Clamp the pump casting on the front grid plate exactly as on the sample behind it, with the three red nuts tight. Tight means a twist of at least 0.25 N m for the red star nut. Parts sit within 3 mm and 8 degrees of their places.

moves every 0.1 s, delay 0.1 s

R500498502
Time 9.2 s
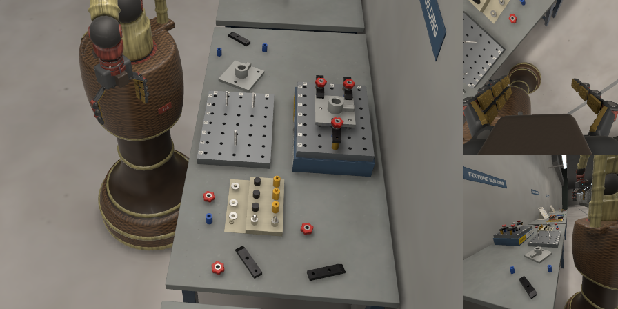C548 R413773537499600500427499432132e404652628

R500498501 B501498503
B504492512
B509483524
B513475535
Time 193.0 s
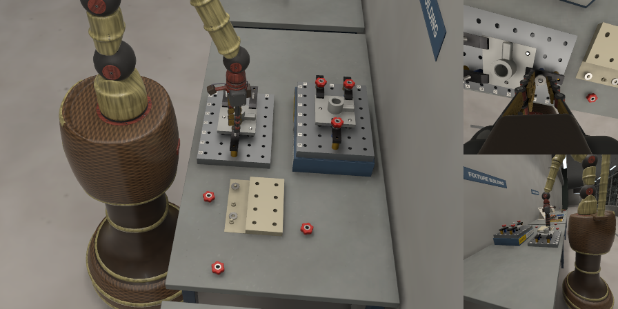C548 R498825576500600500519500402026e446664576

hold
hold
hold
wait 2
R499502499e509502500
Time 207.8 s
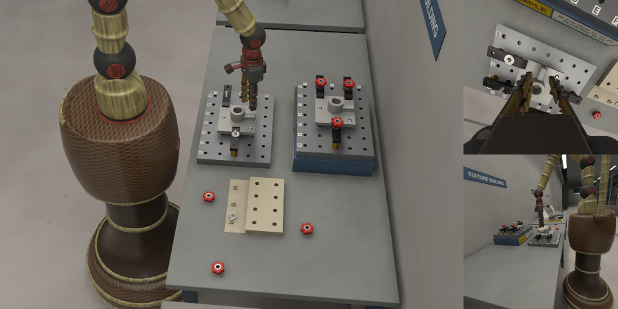C548 R511821597500600501535501406038e451665585

R490504438499489500500
R489506437498489500500
R489506437498489500500
R489507437499489500500
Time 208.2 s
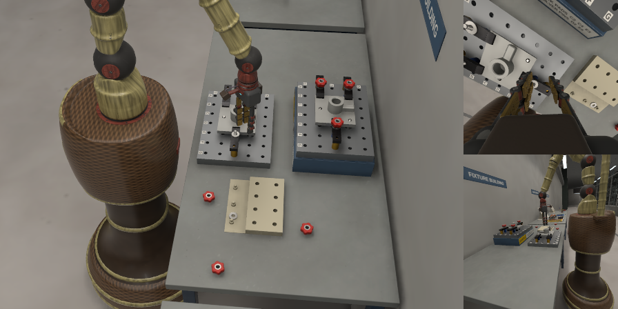C548 R507823570500600501551501414038e450665574

R490509438499489500500
R490510438498488500500
R490511438498488500500
R490513438498489499500
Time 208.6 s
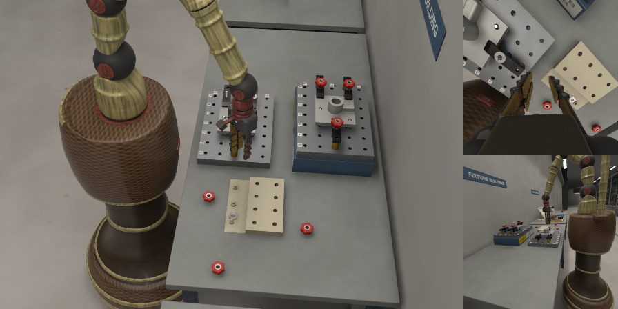C548 R502827544500600501565501424038e451668560

R490515439498489499500
R490517441498489500500
R491519445499490500500
R492521454499492500500
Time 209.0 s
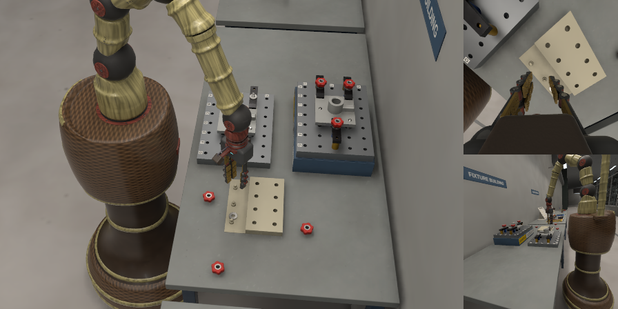C548 R498834518500600501576500436038e453673545

R494520466498494500500
R496516481498496500500
R498510492
R499505498
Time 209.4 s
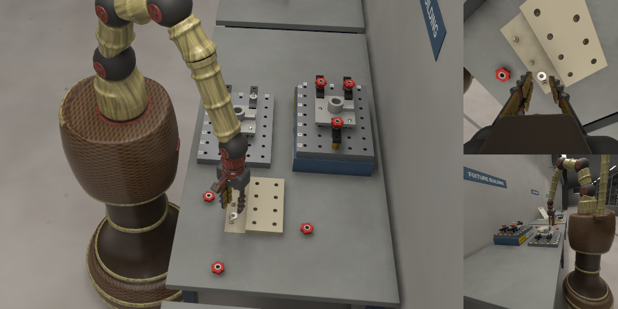C548 R495842502500600501582501443038e456681534

R500502499
hold
hold
hold
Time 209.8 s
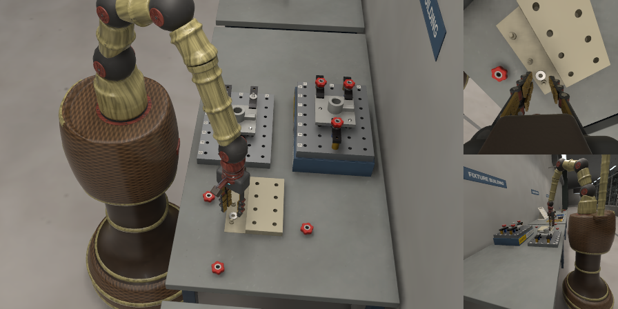C548 R495844501500600500582500443038e457682533

hold
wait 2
R499498503
hold
hold
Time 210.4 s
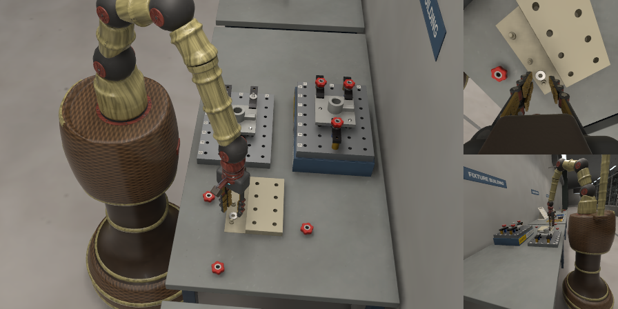C548 R495844502500600500582500443038e457682533

hold
R500506502
R500514502
R499517502
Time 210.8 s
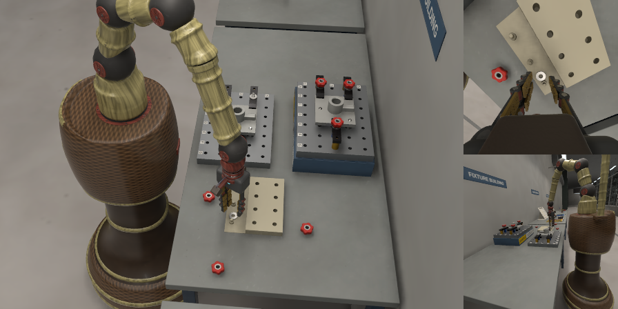C548 R496845502500600500582500443038e458683533

R499513501
R499506501
R499500501
hold
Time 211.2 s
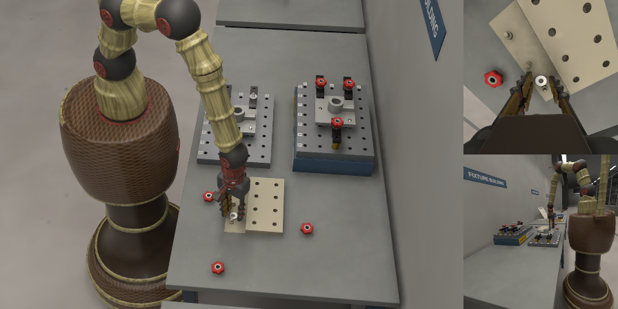C548 R496852502500600501582500443038e461687531

R499498501500500500479
hold
hold
hold
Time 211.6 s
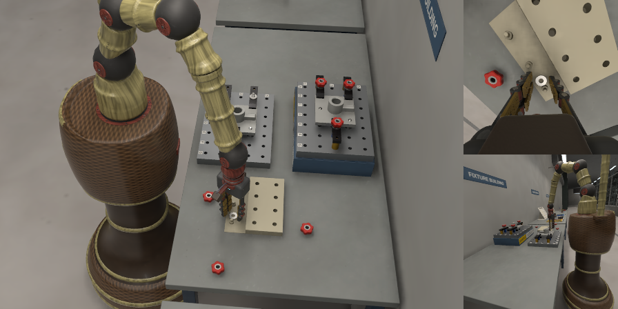C548 R496851502500600500582500443038e461687531

hold
hold
hold
hold
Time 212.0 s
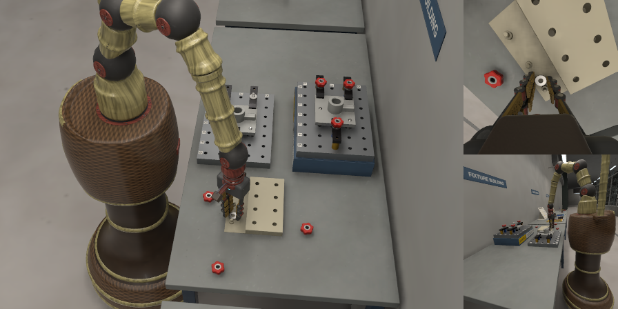C548 R496851502500600500582500443027e461687531

hold
hold
hold
hold
R499491501
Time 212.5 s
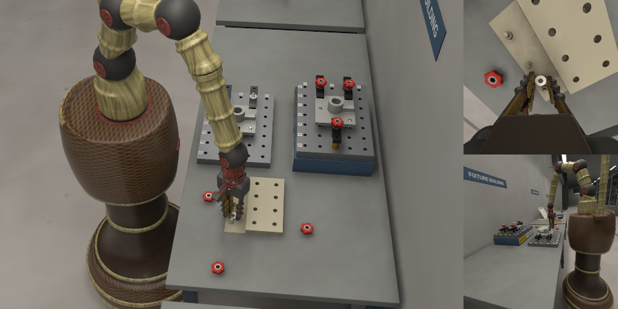C548 R496851502500600500582500443026e461687531

R499484503
R499477512
R497475525
R497473541
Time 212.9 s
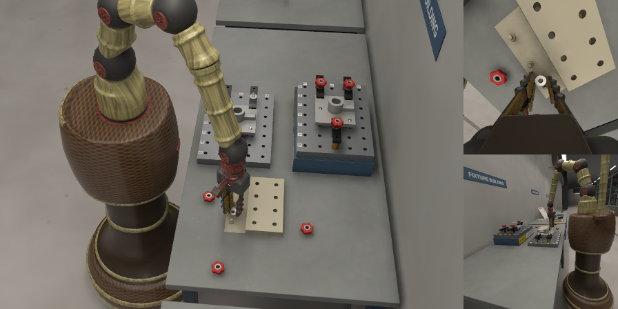C548 R495846504500600500582500443026e458683534

R496473554
R496476560
R496479562
R496481563
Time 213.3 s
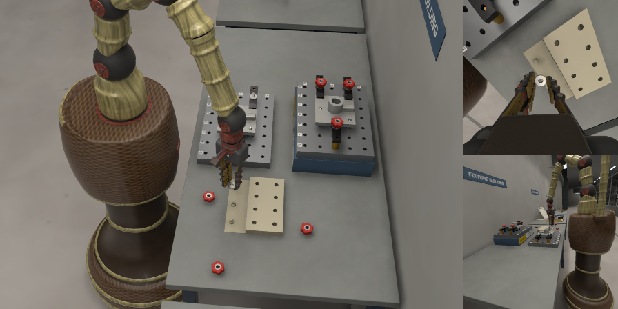C548 R495835525500600499582499443026e453673549

R496482564
R496484564
R496485564
R496486564
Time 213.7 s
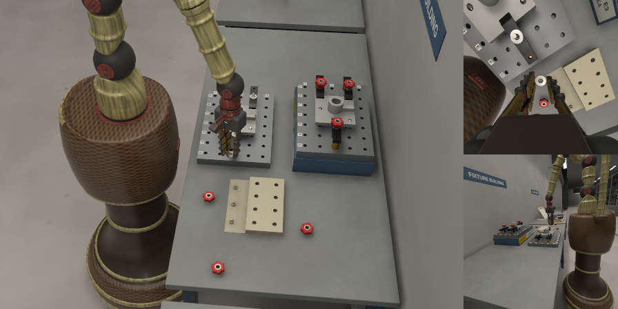C548 R494828552500600499582499443026e447666566

R496487564
R496488564
R496489564
R495491564501500501500
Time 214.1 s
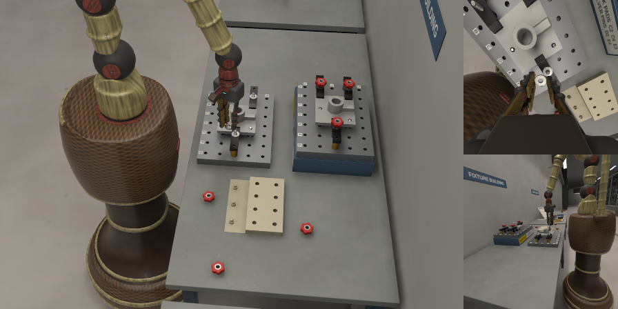C548 R492823580501600499582499443026e441662579

R495493564
R497496564
R497499562
R497504554
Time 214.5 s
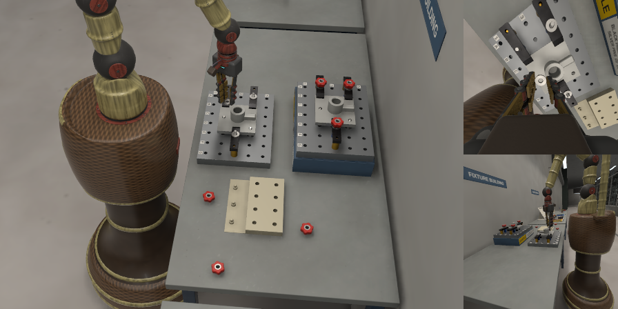C548 R491820608500600498582498443026e440661590

R497508542
R498509525
R499508511
R499505504
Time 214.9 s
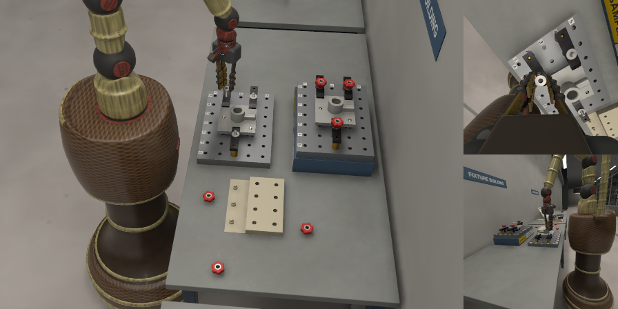C548 R490823626500600498582499443026e443664599

R499502501
hold
hold
hold
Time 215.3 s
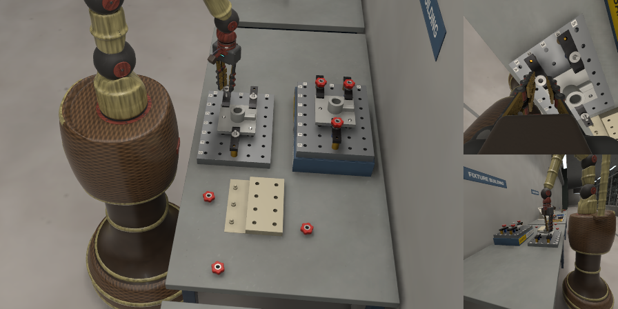C548 R490825627500600500582500443026e444665601

hold
hold
R499499497
hold
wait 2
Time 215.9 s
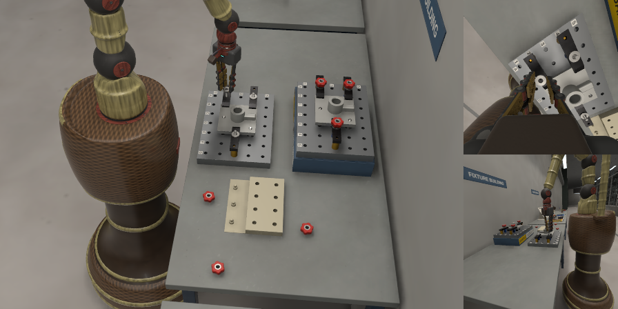C548 R490825627500600500582500443026e444666600

hold
hold
R499498499
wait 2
R499502499
R499506499
R499507499
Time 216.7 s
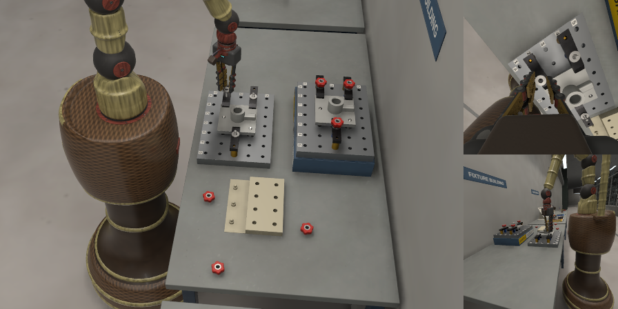C548 R490826627500600500582500443026e445666601

R499505499
R499502499
R499500499
hold
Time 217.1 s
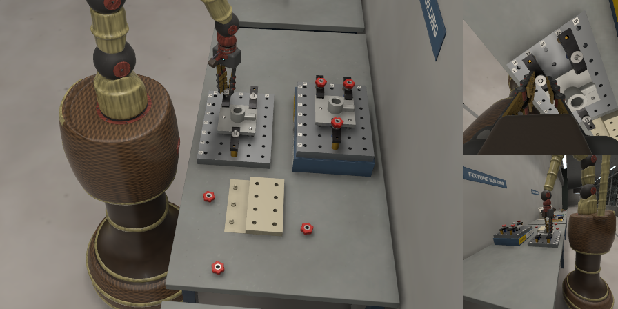C548 R490829627500600500582500443026e446667602

hold
R499503499
R499507499
R499508499
R500506499
R499503499
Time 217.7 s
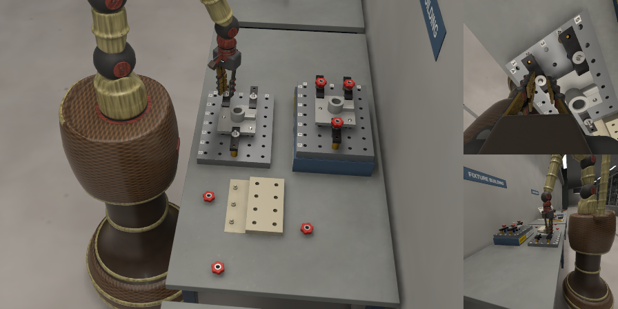C548 R490832627500600500582500443026e448669603

hold
hold
R499499499500500500512
hold
hold
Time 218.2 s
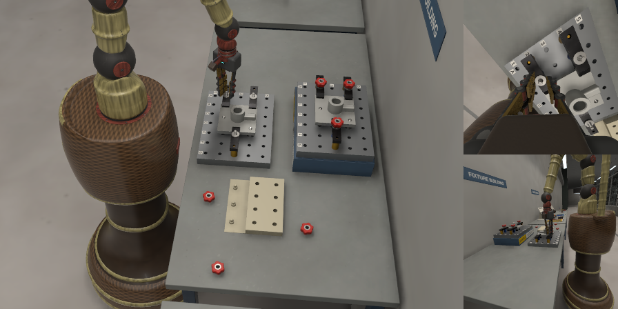C548 R490832627500600500582500443026e449670603

hold
hold
R499499499
hold
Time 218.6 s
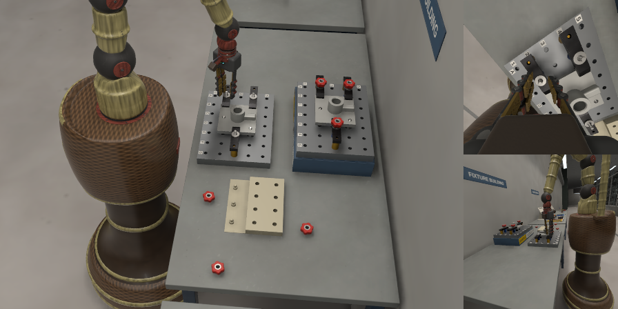C548 R490833627500600500582500443038e449670603

hold
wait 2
R499491499
R499484499500500499513
R499479498
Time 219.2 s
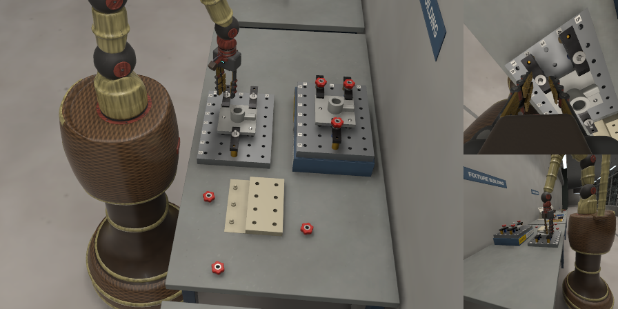C548 R490831627500600500582500443038e448669603

R498477494500501500500
R497480480500503501500
R495486466500506500500
R493493451500510500500
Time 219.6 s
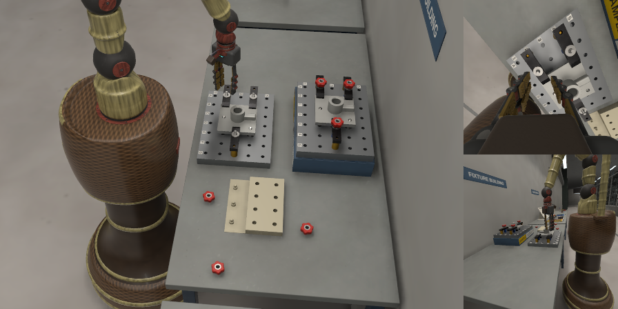C548 R490823621500600500580500441051e442664598

R491497442500512500500
R491501439500512500500
R491503439499512500500
R491506439498512500500
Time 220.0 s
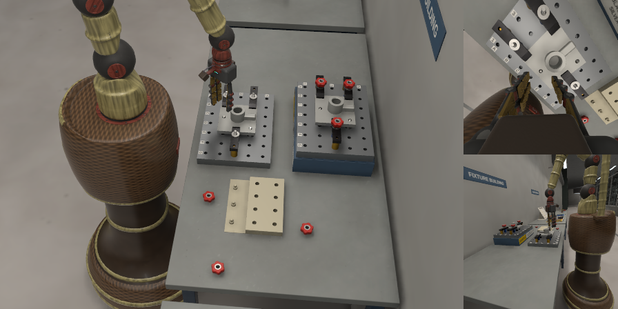C548 R486822597500600502569501428051e438661586

R491507439498512500500
R491508439498513500500
R491510438498513500500
R491511438498512500500
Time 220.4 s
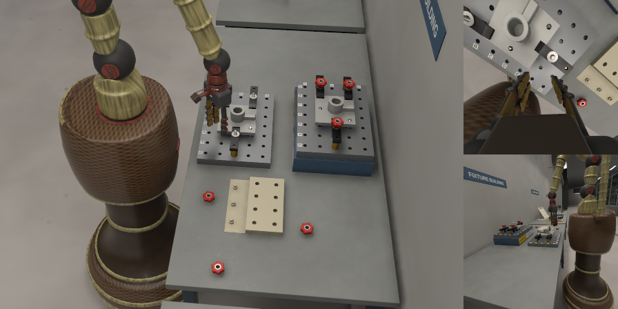C548 R483826571500600501555501416051e438661576

R491512439498512500500
R491513440498512500500
R491514440498512500500
R492515441498512500500
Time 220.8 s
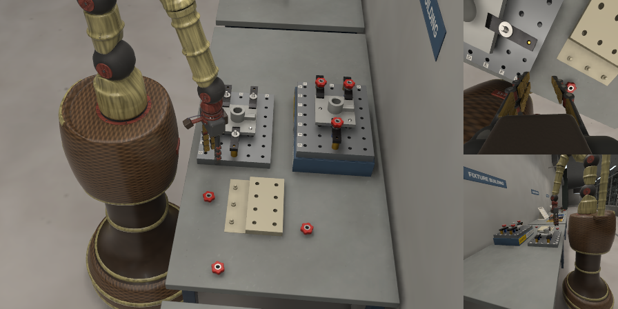C548 R479831546500600502539502408051e442665562

R492517444498511500500
R493517453498509500500
R495516465498507500500
R496513479498504501500
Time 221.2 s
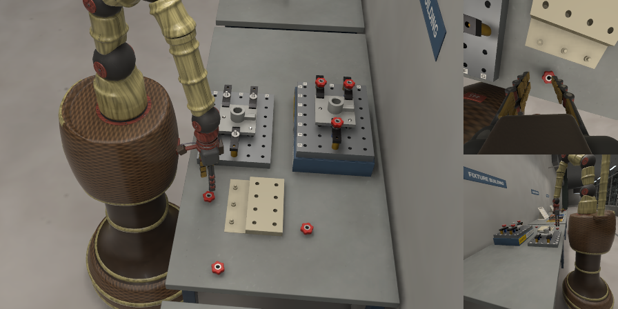C548 R476839524501600502525502403051e445671547

R497509490498502501500
R499504496498501500500
R500501499
hold
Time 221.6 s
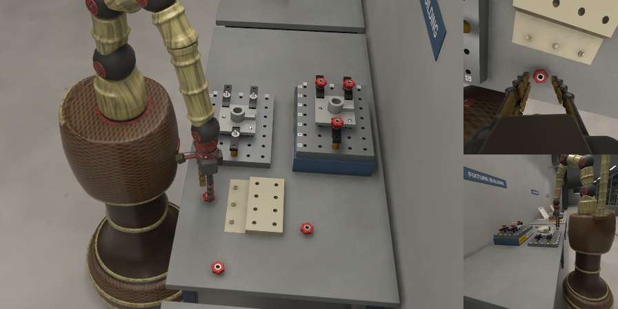C548 R475843519500600501522501402051e447675542

hold
hold
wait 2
R499499502
hold
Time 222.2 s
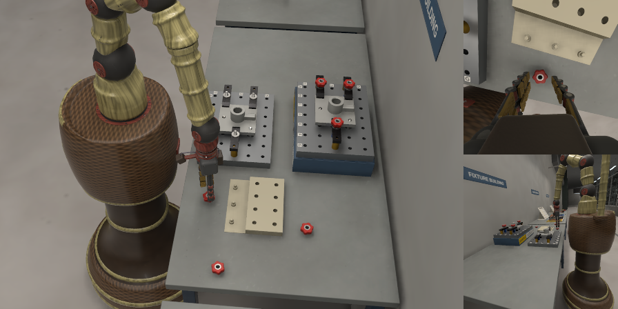C548 R476843519500600500522500402051e448675542

hold
R499498501
hold
R499499501
R499503501500498500500
R499507501500496500500
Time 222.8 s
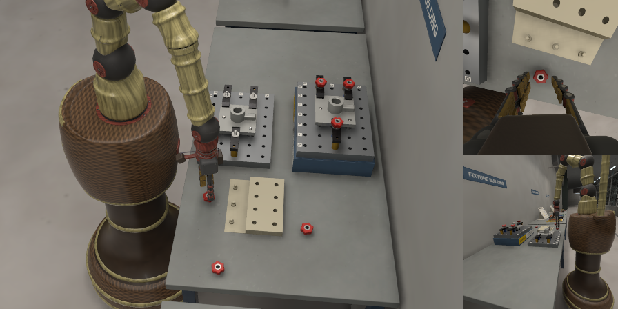C548 R476843520500600500522500402051e448675542

R499512501500496500500
R499514501500496500500
R499512501
R499508501
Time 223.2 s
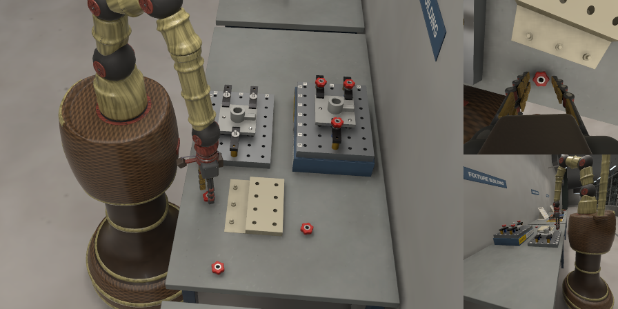C548 R476848520499600500528501404051e451679539

R499503500
hold
hold
R499498501500500499476
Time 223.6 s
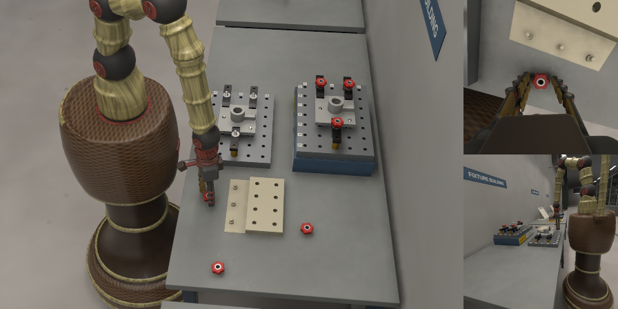C548 R475851520500600500528500404051e452681538

hold
hold
R499499501
hold
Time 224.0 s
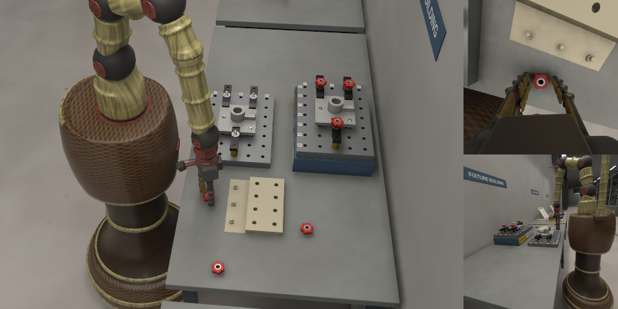C548 R475850520500600500528500404050e452681538

hold
hold
hold
hold
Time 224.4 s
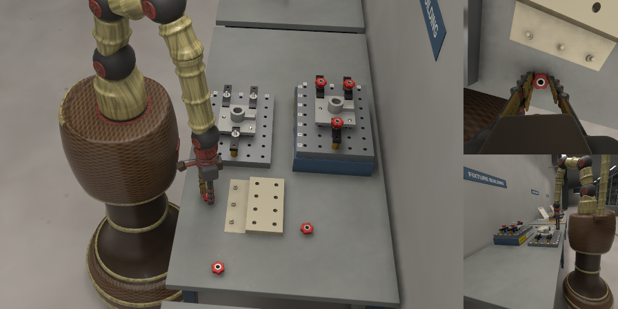C548 R475851520500600500528500404037e452681538

hold
R499491501
R500484503499498500500
R501478511499491500500
